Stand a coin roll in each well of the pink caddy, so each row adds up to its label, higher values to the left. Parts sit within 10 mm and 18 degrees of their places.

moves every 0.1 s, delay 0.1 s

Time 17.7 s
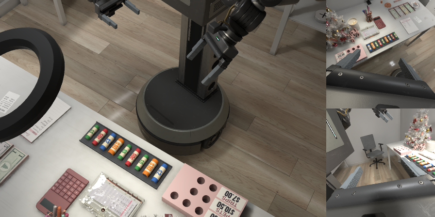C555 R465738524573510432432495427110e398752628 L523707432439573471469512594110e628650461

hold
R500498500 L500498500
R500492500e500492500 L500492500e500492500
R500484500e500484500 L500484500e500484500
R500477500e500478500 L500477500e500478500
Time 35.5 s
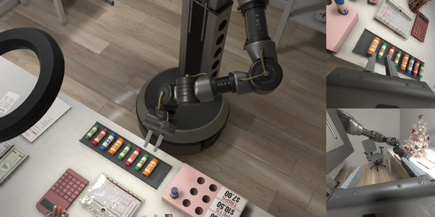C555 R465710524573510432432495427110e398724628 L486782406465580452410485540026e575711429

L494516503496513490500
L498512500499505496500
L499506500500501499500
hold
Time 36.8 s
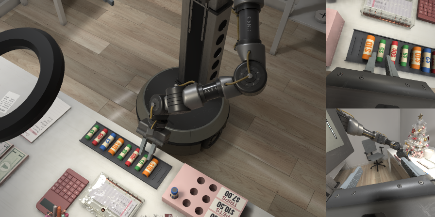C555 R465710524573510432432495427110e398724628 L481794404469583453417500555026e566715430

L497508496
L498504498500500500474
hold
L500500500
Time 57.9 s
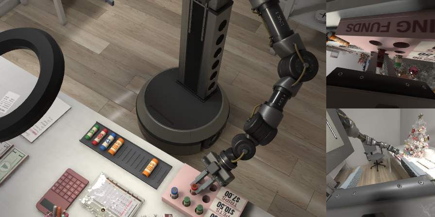C555 R465710524573510432432495427110e397724628 L524787370430557457553501415019e606719445

hold
hold
L500500501500500500511
hold
hold
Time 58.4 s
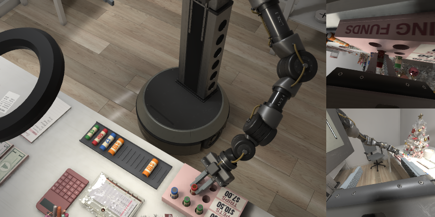C555 R465710524573510432432495427110e397724628 L524787370430557457553501415021e606719445

hold
L502496500
L504490502
L505479506499501499500
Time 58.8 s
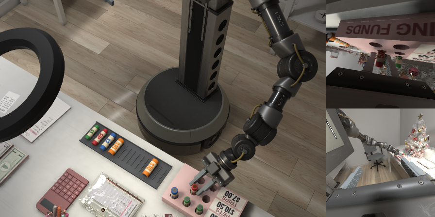C555 R465710524573510432432495427110e397724628 L525787370430557457553501415030e607719445

L504467512496503497500
L499465518489508491507
L491472522479516482500
L484485524472523475500
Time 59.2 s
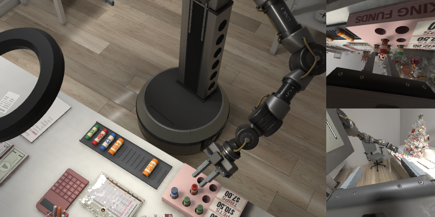C555 R465710524573510432432495427110e397724628 L526775374431558456548491413030e615710445

L479492522470526471500
L478498521470528469500
L477501521471529469500
L477504521473530469500
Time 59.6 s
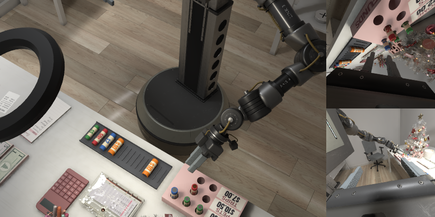C555 R465710524573510432432495427110e397724628 L518771384440565453504444417037e614705442

L477506520475530469500
L477508518476531469500
L477509518477532469500
L477510517479534468500
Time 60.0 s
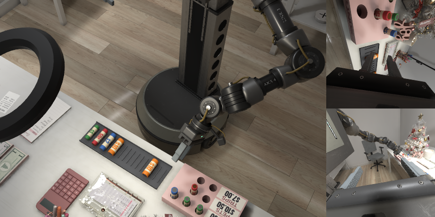C555 R465710524573510432432495427110e397724628 L509774392450572451445430453037e606709439

L477511517480535468500
L478512515482535469500
L479515515483536469500
L481516511485534471500
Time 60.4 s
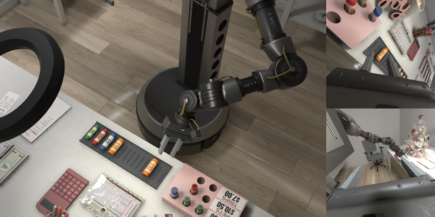C555 R465710524573510432432495427110e397724628 L500778399460578451409459508037e593714435

L484517509488530474500
L489516505492522481500
L493516501496513490500
L497512499
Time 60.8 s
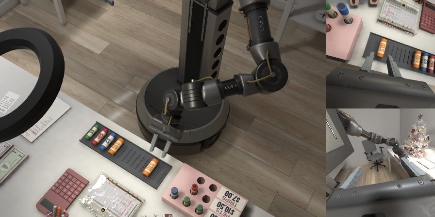C555 R465710524573510432432495427110e397724628 L493785402469582452414497551037e580716432

L500506500500501499500
L501501500500500500500
hold
hold
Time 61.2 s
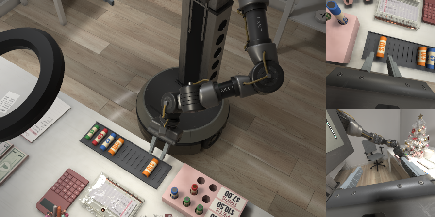C555 R465710524573510432432495427110e397724628 L492788402469583453416500555037e578717433

L497505497
L495510494
L493514492
L493516491
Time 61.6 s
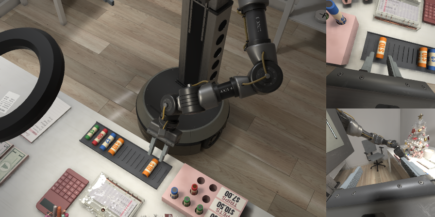C555 R465710524573510432432495427110e397724628 L491790401469583453416500555037e577717433

L494515492
L496512493
L497508496
L499504497500500501463
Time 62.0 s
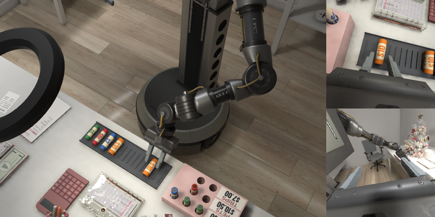C555 R465710524573510432432495427110e397724628 L489796398469583453416500555037e573720434

hold
L500500500
hold
hold
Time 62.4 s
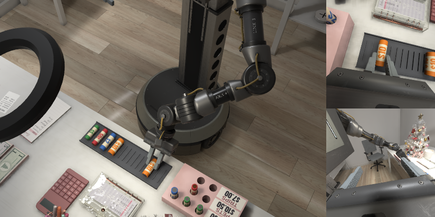C555 R465710524573510432432495427110e397724628 L488797397469582453416499555024e573720434

hold
L500499501
L500493500
L501484499
L505470495501495504500
L511461492504488510500
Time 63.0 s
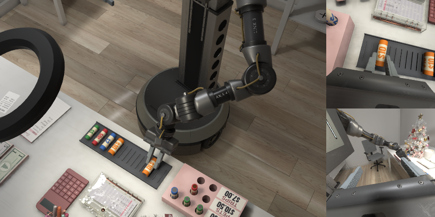C555 R465710524573510432432495427110e397724628 L488795397469582453416499555024e574719433

L519459486508477518500e530483496
L526463481512469526500
L529469479515464530500
L530473478517464532500
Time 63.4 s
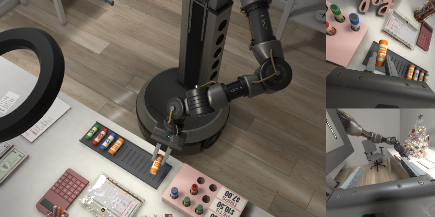C555 R465710524573510432432495427110e397724628 L495779392463579452407474527024e585713432

L529476478519464532500
L530479478520465532500
L530483478522466532500
L530485478523467533500
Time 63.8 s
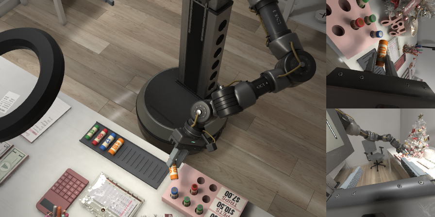C555 R465710524573510432432495427110e397724628 L508770383453574451429436470024e601708435

L530487478525468533500
L529490479526469532500
L528493480527471531500
L527497481529472531500
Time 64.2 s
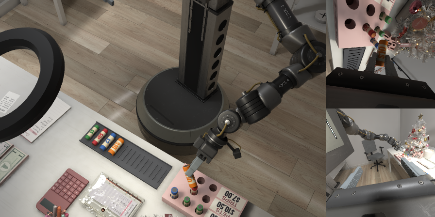C555 R465710524573510432432495427110e397724628 L520765373442567453486435425024e611703439

L525503481531473531500
L523510482531474529500
L519522486525480523500
L514530491518486516500
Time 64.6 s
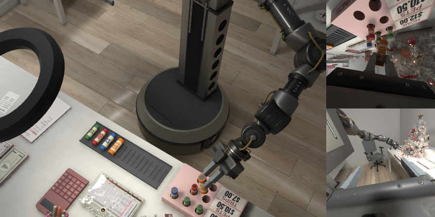C555 R465710524573510432432495427110e397724628 L530766365433559456539478411024e615705443

L506529496509493508500
L502521499503497502500
L500510501
L500502501
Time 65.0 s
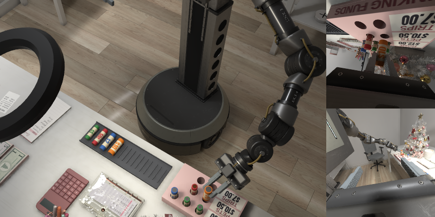C555 R465710524573511432432495427110e397724628 L534777363430557457552500415024e611714445

hold
hold
hold
L500500500500500501500
L500502500
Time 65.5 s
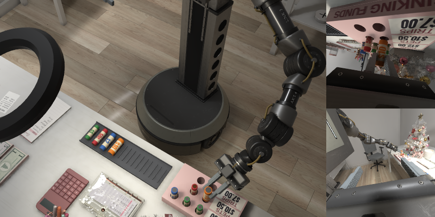C555 R465710524573510432432495427110e397724628 L534778363430557457552500415024e610714445

L501504500
L501505500
L500505501
L500504501
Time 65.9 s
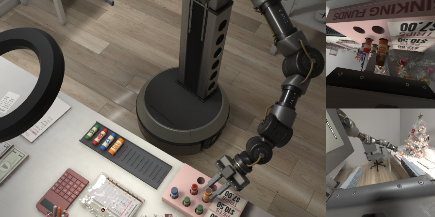C555 R465710524573510432432495427110e397724628 L534780363429556457552500415024e609715445

L500504500
L500504500
L500505501
L500505500
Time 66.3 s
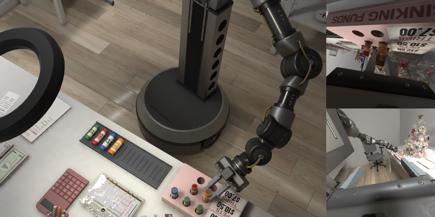C555 R465710524573510432432495427110e397724628 L534782363430556457552500415024e608716445

L500504500
L500504500
L500504501
L500505501
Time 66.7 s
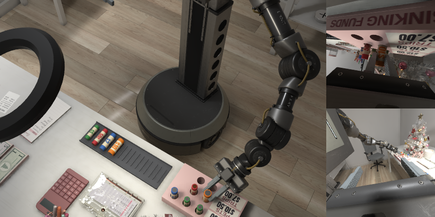C555 R465710524573510432432495427110e397724628 L534784363430556457552500415024e607718445

L500505500
L500505500
L500504501
L500504501
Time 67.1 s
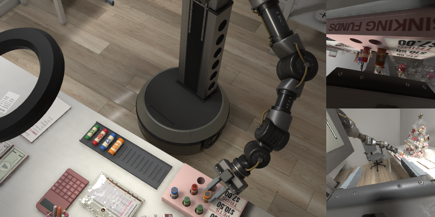C555 R465710524573510432432495427110e397724628 L534786363429556457552500415024e606719445

L501503500
hold
L500500500
hold
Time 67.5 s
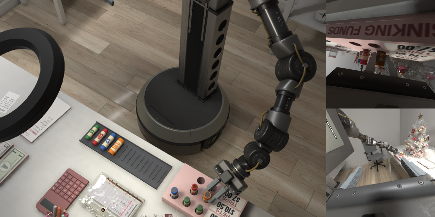C555 R465710524573510432432495427110e397724628 L534788363430556457552500415024e605720445

hold
L500500500501500500510
hold
hold
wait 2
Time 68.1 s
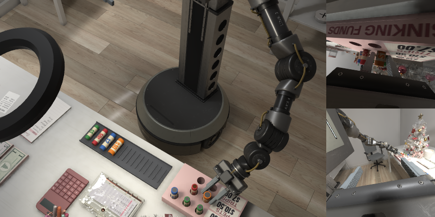C555 R465710524573510432432495427110e397724628 L534788363430557457552501415034e605720445

hold
L501496501
L502490502
L503479505
L502467511499501500500e526478503
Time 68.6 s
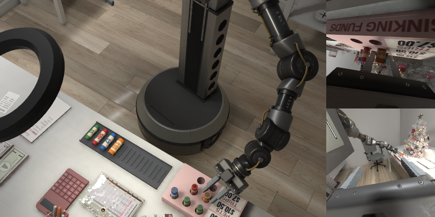C555 R465710524573510432432495427110e397724628 L535785363430557457552501415034e606719445

L495462518495503497494
L483467526490508491500
L470476532483513485500
L459484536476519479500
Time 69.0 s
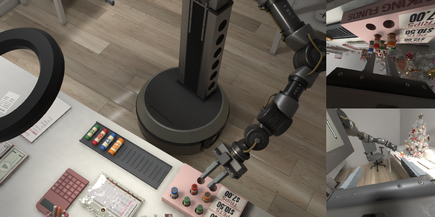C555 R465710524573510432432495427110e397724628 L531771371431558456546488412028e616709446

L452492541472523474500
L449497541471525472500
L447501541472527471500
L446504540473528470500
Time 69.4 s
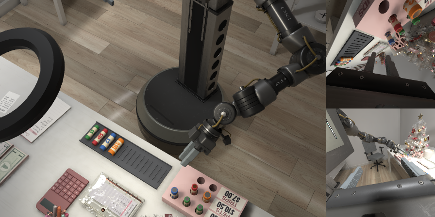C555 R465710524573510432432495427110e397724628 L511768388439564453504443418028e613709444

L445507540474529469500
L445509539475530469500
L446510538476531469500
L447512538477532469500
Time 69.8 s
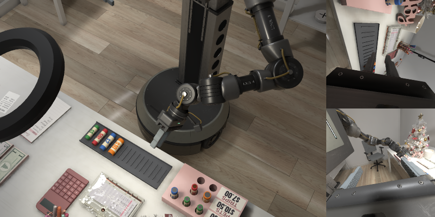C555 R465710524573510432432495427110e397724628 L489771404449571451447430453028e594720440

L448513537479533468500
L449514535480533468500
L452515532482534469500
L455518529484534470500
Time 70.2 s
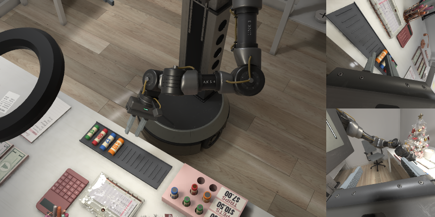C555 R465710524573510432432495427110e397724628 L468777419459577450410457507028e566726438

L463518523487531473500
L470518518490527477500
L480517511493519484500
L489516505496511491500
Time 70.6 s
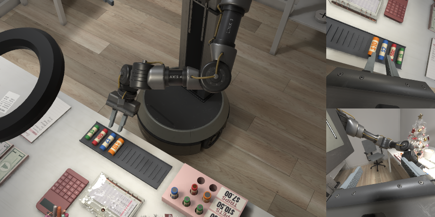C555 R465710524573510432432495427110e397724628 L453784428467581451413495550028e540724439

L496512501
hold
hold
hold
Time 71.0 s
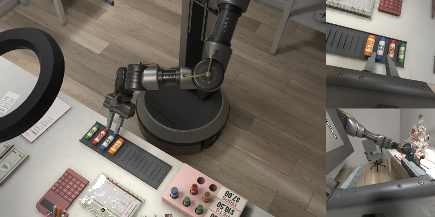C555 R465710524573510432432495427110e397724628 L451788429468581451416500555028e535723440

hold
L498505497
L496510494501501500500
L495514491
L494515490500500500500
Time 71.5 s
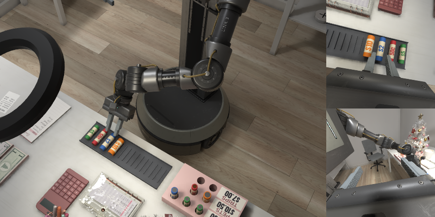C555 R465710524573510432432495427110e397724628 L450791427468582452417500555028e535722440

L494515491
L495512494
L498507496
L499504498500500500472
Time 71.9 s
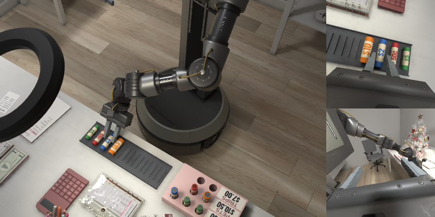C555 R465710524573510432432495427110e397724628 L448797424468582452417500555028e533722441

hold
hold
hold
L500499500
L500493500
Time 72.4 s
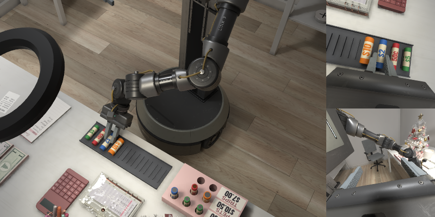C555 R465710524573510432432495427110e397724628 L448797423469582452416500555021e532722441

L502485499500500501500
L509474494502496504500
L519467490504490509500
L532468484508480517500
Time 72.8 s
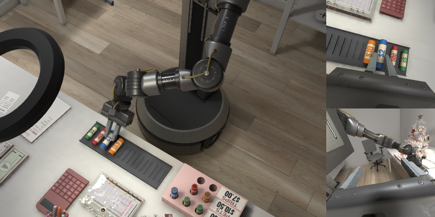C555 R464710524573510432432495427110e397724628 L450790422467582452415496552021e535721439

L542473478511471524500
L550479473515466528500
L553483472517464531500
L554487472518464532500
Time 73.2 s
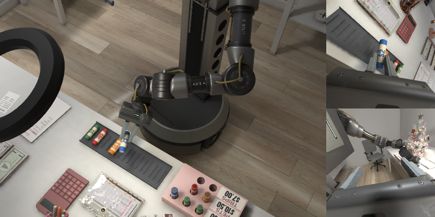C555 R465710524573510432432495427110e397724628 L467780413460578452409459510021e558723435

L554488472519466532500
L553490472521467531500
L554492472523468531500e562482509
L552494473524469531500
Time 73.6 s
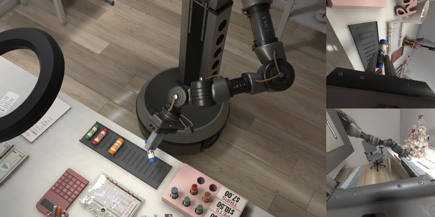C555 R465710524573510432432495427110e397724628 L489776401450572452444430455021e588721438

L552494473525470531500
L551496474527470531500
L550497475528471530500
L547499476529472529500
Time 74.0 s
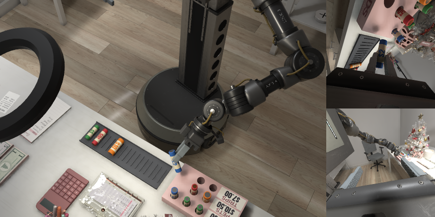C555 R465710524573510432432495427110e397724628 L511774390440565454502443418021e609712442

L543500478529475528500
L536503481527478524500
L528505486522483519500
L518507491514489512500
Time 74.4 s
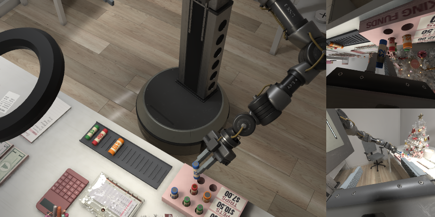C555 R465710524573510432432495427110e397724628 L527774382432559457545487412021e619706446

L510509495506494506500
L504506498502498502500
hold
L500499501500500500500
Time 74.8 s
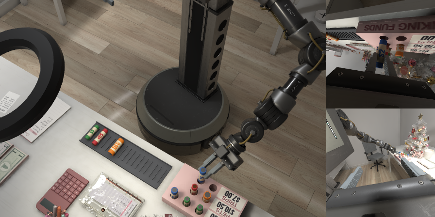C555 R465710524573510432432495427110e397724628 L531777379430557457552500415021e620708448

hold
hold
L499503500
L499507500501500500500
